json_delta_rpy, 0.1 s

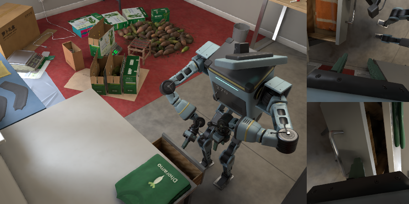R 467 -25 113, 78 11 -62, 62 -1 78, 0. L 386 178 276, 0 0 -100, -100 2 0, 60. Base. Camera 1368 681 1558, -49 -55 -68, -76 65 2

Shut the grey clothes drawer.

{"right": {"position": {"x": 10.3, "y": -0.2, "z": 0.0}}}
